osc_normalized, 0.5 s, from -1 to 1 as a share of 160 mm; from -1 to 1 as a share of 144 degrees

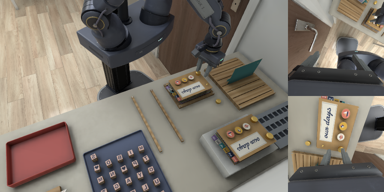R 464 12 80, 0 0 -100, -100 8 0, 33. L 272 270 355, 0 0 -100, 0 -100 0, 110. Base. Camera 677 -570 668, -41 42 -81, 71 70 1

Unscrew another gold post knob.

[-0.085, 0.025, -0.106, 0.000, 0.000, -0.101, 0.40, 0.001, 0.002, -0.001, 0.000, 0.000, 0.000, -1.00, 0.000, 0.000, 0.000]
